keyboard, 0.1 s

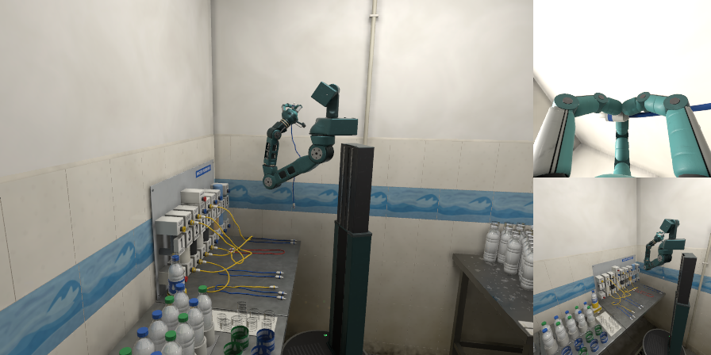R 163 -20 1999, 30 -50 81, -73 43 53, 9, tips 0 -9 133, 8 4 133, -17 10 138. Base. Camera 849, 0 20 98, 100 -1 0

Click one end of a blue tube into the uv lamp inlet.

> x9
